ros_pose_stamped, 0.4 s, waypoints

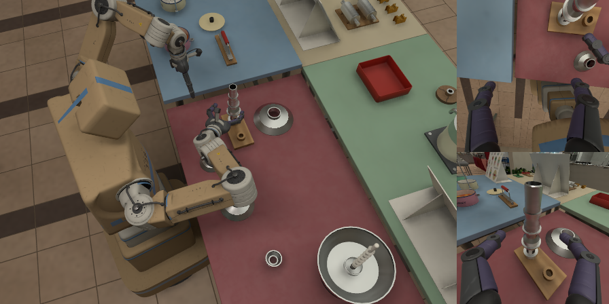R 477 24 946, 71 62 -34, 66 -75 0, 94, tips 0 -56 146, 0 55 146. L 374 187 1007, 2 0 -100, -3 -100 0, 126, tips 0 75 146, 0 -74 147. Base. Camera 99 -764 2153, 21 45 -87, 88 -47 -3
right_pose: {position: {x: 0.4768, y: 0.0236, z: 0.9463}, orientation: {x: -0.767, y: -0.290, z: -0.536, w: 0.200}}
right_gripper: {position: 0.0938}
right_thumb: {thumb_x: 0.0000, thumb_y: -0.0556, thumb_z: 0.1461}
right_index: {index_x: 0.0000, index_y: 0.0548, index_z: 0.1465}
left_pose: {position: {x: 0.3741, y: 0.1875, z: 1.0071}, orientation: {x: 1.000, y: -0.013, z: 0.012, w: 0.000}}
left_gripper: {position: 0.1261}
left_thumb: {thumb_x: 0.0000, thumb_y: 0.0746, thumb_z: 0.1460}
left_index: {index_x: 0.0000, index_y: -0.0741, index_z: 0.1465}
base: {forward: 0.0000, left: 0.0000, turn_left: 0.000}

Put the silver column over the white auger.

right_pose: {position: {x: 0.4790, y: 0.0273, z: 0.9459}, orientation: {x: -0.764, y: -0.295, z: -0.536, w: 0.204}}
right_gripper: {position: 0.0940}
right_thumb: {thumb_x: 0.0000, thumb_y: -0.0555, thumb_z: 0.1462}
right_index: {index_x: 0.0000, index_y: 0.0549, index_z: 0.1460}
left_pose: {position: {x: 0.3741, y: 0.1872, z: 1.0071}, orientation: {x: 1.000, y: -0.013, z: 0.011, w: 0.000}}
base: {forward: 0.0000, left: 0.0001, turn_left: 0.000}
